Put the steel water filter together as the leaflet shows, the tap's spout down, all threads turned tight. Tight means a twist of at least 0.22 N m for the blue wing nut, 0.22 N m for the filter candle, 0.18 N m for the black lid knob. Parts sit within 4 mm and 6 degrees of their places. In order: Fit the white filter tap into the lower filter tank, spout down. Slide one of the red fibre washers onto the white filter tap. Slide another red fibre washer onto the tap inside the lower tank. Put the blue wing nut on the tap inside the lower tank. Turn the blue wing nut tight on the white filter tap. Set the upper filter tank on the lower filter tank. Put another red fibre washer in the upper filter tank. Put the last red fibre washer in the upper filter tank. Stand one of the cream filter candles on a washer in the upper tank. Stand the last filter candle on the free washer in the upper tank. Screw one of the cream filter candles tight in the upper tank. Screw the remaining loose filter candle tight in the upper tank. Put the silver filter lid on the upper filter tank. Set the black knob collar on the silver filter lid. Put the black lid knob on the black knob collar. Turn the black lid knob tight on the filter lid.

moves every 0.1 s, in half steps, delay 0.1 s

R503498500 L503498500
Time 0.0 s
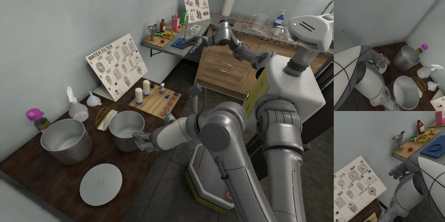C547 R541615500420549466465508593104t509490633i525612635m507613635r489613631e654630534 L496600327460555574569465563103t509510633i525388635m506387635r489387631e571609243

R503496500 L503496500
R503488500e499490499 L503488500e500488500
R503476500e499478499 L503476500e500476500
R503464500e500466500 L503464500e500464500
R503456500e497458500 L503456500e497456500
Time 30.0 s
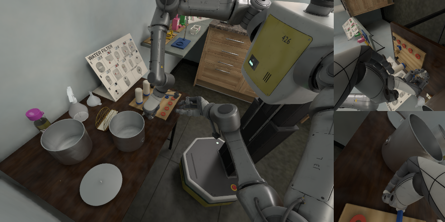C547 R492668395498598518436513425000t517540634i517561635m507548568r489547560e505544455 L525629373412540525464477410037t514476634i526423635m507422635r489457571e564589254

R501416501495508493500t502521492
R499428501486520482500t502521491
R497444500476532473500t502522491
R494458500470540467500t502522491
R496468502469544463500t502521492
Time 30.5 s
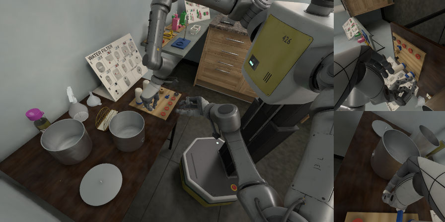C547 R492651394517598501423514438000t517540634i517561635m507548568r489547560e507529462 L525629373412540526464477410037t514476634i526423635m507422635r489457571e564589254

R497474500467544462500t502521492
R499478499467544465500t502521492
R499482499470540467500t502521492e498460436
R499486501473536470500t502521492
R503490500476532473500t502521492e497496476
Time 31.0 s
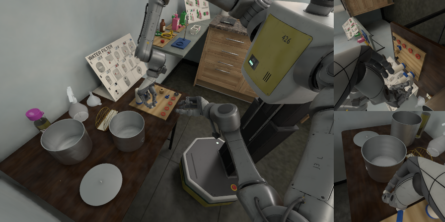C547 R491645392541582461411529466000t517540634i517561635m507548568r489547560e508520455 L525629373412540525464477410037t514476634i526423635m507422635r489457571e564589255

R503492500479532475500t502521492e499514513
R503492503478532474500t502521492e500520530
R504492504478532474500t502521492e502524540
R504494501476534473500t502521492e502534548
R504494498473536470500t502521492e504542552
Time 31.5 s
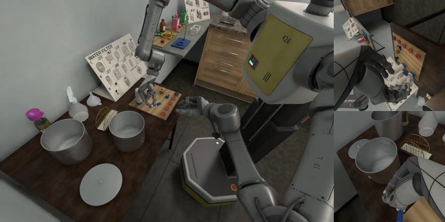C547 R492643391543564436411543483000t517540634i517561635m507548568r489547560e509526465 L525629374412540525464477410037t514476634i526423635m507422635r489457571e564589254

R504492498472538469500t502521492
R506492500472540469500t502521491
R506492500472540469500t502521491
R506492500472540469500t502521492
R507492498470538467500t502521492
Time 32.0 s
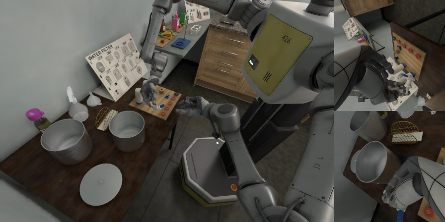C547 R492640390529533410424565499000t517540634i517561635m507548568r489547560e512537480 L525629374412540525464477410037t514476634i526423635m507422635r489457571e565589254

R508492497470538467500t502521492
R510492495472540469500t502521492
R510492495472540469500t502521492
R510492495472540469500t502521492
R510492492470538470500t502522492
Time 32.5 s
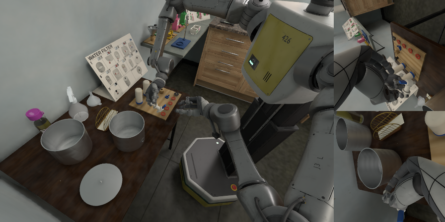C547 R492637388497501400450587503000t517539634i518561635m507548568r489547560e518552493 L525629374412540525464477410037t514476634i526423635m507422635r489457571e564589254

R510492492475532474500t502522492
R510492492481526480500t502522492
R507494495488516489500t502521491
Rt502521491
Rt502521491
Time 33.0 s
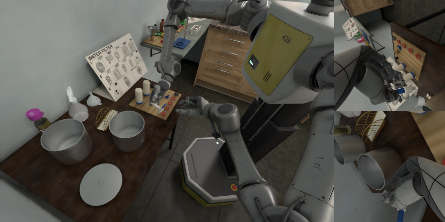C547 R492635387481491402461592499000t517539634i518561635m507548568r489547560e521559497 L525629374412540525464477410037t514476634i526423635m507422635r489457571e564589254

Rt502521492
Rt502521492
Rt502521492
Rt502521492
R504498498t502521492
Rt502521492
Rt502521492
Rt502522492
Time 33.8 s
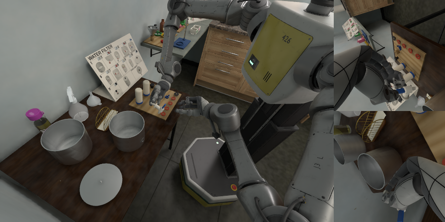C547 R493635387481491402461592499000t517539634i518561635m507548568r489547560e521559497 L525629374412540525464477410037t514476634i526423635m507422635r489457571e564589254

Rt502522492
Rt502522492 L493504505
Rt502521491 L475514510500498503500
Rt502521491 L455524516502496504500
Rt502521491 L440534524503494506500
Rt501521492 L436536526503494506500
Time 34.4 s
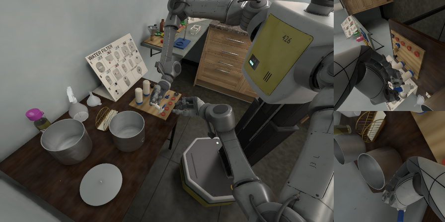C547 R493635387481491402461592499000t517539634i518561635m507548568r489547560e521559497 L518633376411538524466477409037t514476634i526423635m507422635r489457571e562594259

Rt501521492 L441530520502496504500
Rt501521492 L457520512
Rt501521492 L472512507500500503500
Rt501521492 L485506505
Rt501522492 L494502503
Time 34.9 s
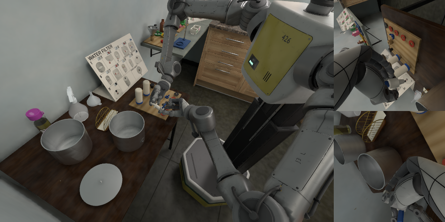C547 R493635387481491402461592499000t517539634i518561635m507548568r489547560e521559497 L506639380409535522469477408037t514476634i526423635m507422635r489457571e560598264

Rt501522492
Rt501522492
Rt501522492
Rt501522491
Rt501522491
Rt501522491 L504498498
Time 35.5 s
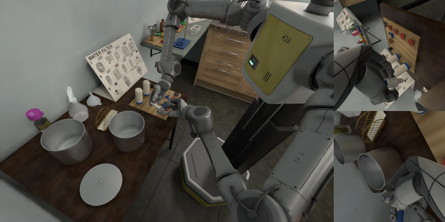C547 R493635387481491402461592499000t517540634i518561635m507548568r489547560e521559497 L505639380409535522469477408037t514476634i526423635m507422635r489457571e560598264

Rt501521491
Rt501521492
Rt501521492 L501498499
Rt501521492
Rt501521492 Lt500498500m500501500
Rt501521491 Lt501495500i500504500m500504500
Rt501521491 Lt501494500
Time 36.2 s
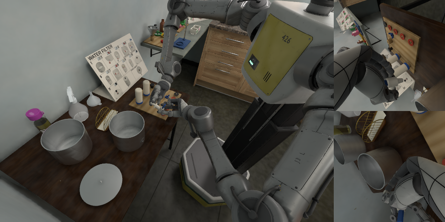C547 R493635387481491402461592499000t517540634i518561635m507548568r489547560e521559497 L505639380409535522469477408035t514475634i526423635m507423635r489457571e560598264

Rt501521492 Lt501495500i500504500m500504500
Rt501521492 Lt501495500i500504500m500504500
Rt501521492 Lt501496500i500504500m500504500
Rt501521492 Lt501496500i500504500m500504500
Rt501521492 Lt501496500i500504500m500504500
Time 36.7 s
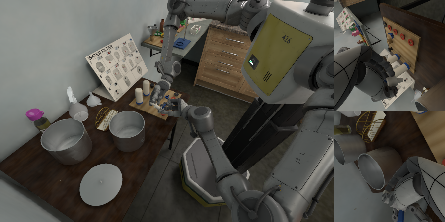C547 R493635387481491402461592499000t517539634i518561635m507548568r489547560e521559497 L505639380409535522469477408021t516467634i526430635m507430635r489457571e560598264

Rt501521492 Lt501496500i500504500m500504500
Rt501521492 Lt500501500i499500500m500505500
Rt501521492 Lm500505500
Rt501521492 Lt501495499i499502500m500501500
Rt501521492 Lt502482495i499508498m500504498r500500498
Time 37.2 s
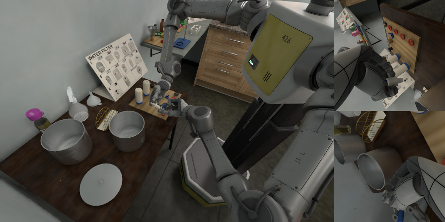C547 R493635387481491402461592499000t517539634i518561635m507548568r489547560e521559497 L505639380409535522469477408018t515468635i525431635m507435636r489457571e560598264

Rt501521492 Lt502479494i499509498m500505497r500500497
Rt501521492 Lt502479493i499510497m500508496r500500497
Rt501521492 Lt502479492i499511496m500509495r500500497
Rt501521492 Lt502479493r500500497
Rt501521492 Lt502480493m499509496r500500497
Rt501521492 Lt502480493r500500497
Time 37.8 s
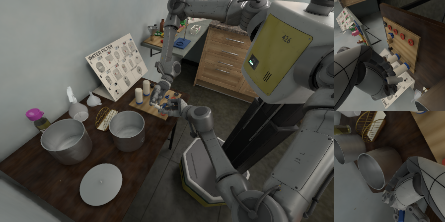C547 R493635387481491402461592499000t517539634i518561635m507548568r489547560e521559497 L505639380409535522469477408014t516464634i526432635m507434635r489456566e560598264

Rt501517494i503484494 Lt502480493i498511497r500499497
Rt500507498i501494498 Lt502480493r500499497
Rt500499500i499500500 Lt502480493r500499497
Ri499501500 Lt502480493r500499498
Lt502480493
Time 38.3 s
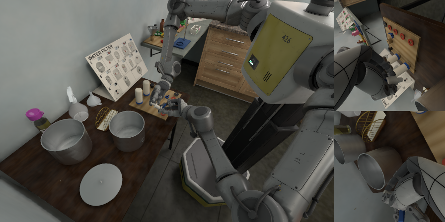C547 R493635387481491402461592499002t516538634i517563635m507548568r489547560e521559497 L505639380409535522469477408014t516464634i526432635m506434635r489455562e560598264

Rt500500499i500501500 Lt502480493r500498499
Rt500498500i500502500 Lt502480493
Rt499493500i499507500m500500502r500499503 Lt502480493
Rt498489500i499511500m500500504r500498506 Lt502480493
Ri499510500m500499504r500497507 Lt502480493
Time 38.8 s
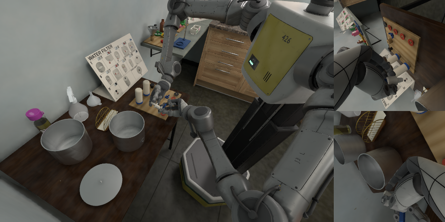C547 R493635387481491402461592499012t515531634i517569635m507548570r489545563e521559497 L505639380409535522469477408014t516464634i526432636m506434635r489453560e560598264

Rm500499508r500498507 Lt502480493
Rm500500505r500499505 Lt502480493i498512496
Ri500501500m499501504 Lt502480493
Rm499500502r500500502 Lt502480493
Rm500500502 Lt502480493
Rm500500502 Lt502480493
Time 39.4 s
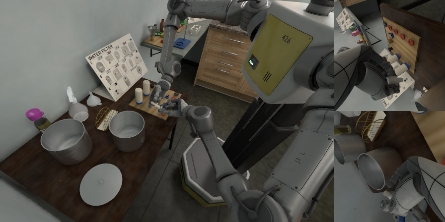C547 R493635387481491402461592499020t514525634i516576635m507547578r489543571e521559497 L505639380409535522469477408014t516464634i526432635m506434635r489453560e560598264

R501498501m500500502 Lt502480493
R496496510e500492503 Lt502480493
R490492523e505486510 L501498496500500497500t502480493
R483488539499500499500m500500501e512478522 L487492464501502484500t502480493
R481486548497504497500 L471486428503504470500t502480493
R492490541487512491500 L460480404504506460500t502479493i497513496
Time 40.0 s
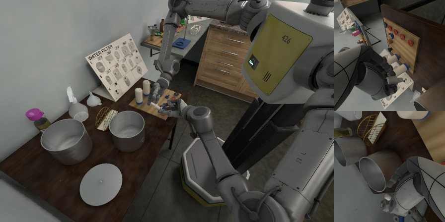C547 R490634393480490402461592498020t514525634i516576635m507547580r489543571e524556501 L503639375412541523466479408014t516464634i526432635m506434635r489453560e559589258

R507496531474520484500 L460480398504506457500t503476491i497514495m500511495
R519502523462526476500 L459480400504506457500t503473489i497516494m500512494
R526504516456532474500 L459480406502504459500t503472488
R530506511455534472500e525562514 L472484436502502472500t503472488m499512494
R532506513453534471500 L489490474t503472488
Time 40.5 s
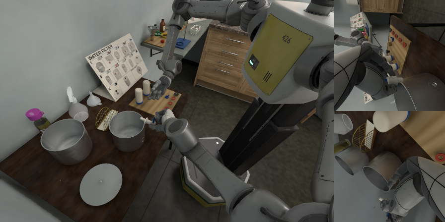C547 R491633400456470415476595478020t514525634i516576635m507547580r489543571e531567507 L494635350433568529458496410014t516464634i525432635m507435635r489453560e556556250

R532506510452536470500 Lt503475490i498515495m499511495
R533504508452536470500 Lt502481494i499512496m499508497
R531504507453536471500 Lt502481494
R530504506453536471500e531570496 Lt502480493i498512496
R527506503452534470500e526566489 Lt502480493
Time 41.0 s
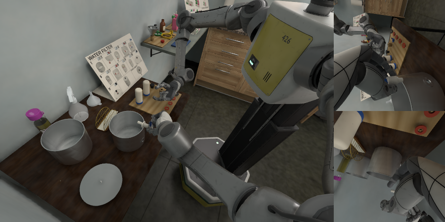C547 R497634404424458451489583445020t514525634i516576635m507547580r489543571e540585509 L493635349435570529457498410014t516464634i526433635m506435635r489453560e555555250

R526506502452534470500 Lt502480493
R525504499455536470500 Lt502480493
R524506497455536470500 Lt502480493
R522506496453536471500e530568473 Lt502480493
R520506496453536471500 Lt502480493
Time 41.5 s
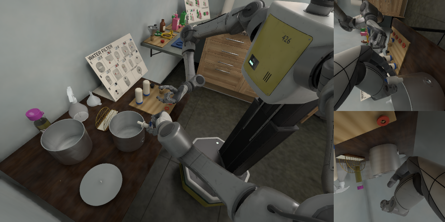C547 R502636406404471496487556419020t514525634i516576635m507547580r489543571e548603504 L493635349435570529457498410014t516464634i525432635m506435635r489453560e555555250

R517508494453534471500 Lt502480493
R517508491453534471500 Lt502480493
R515508492455534470500e532556462 Lt502480493
R515508492456534471500e529550462 Lt502480493
R512508492459532474500e528544463 Lt501480493
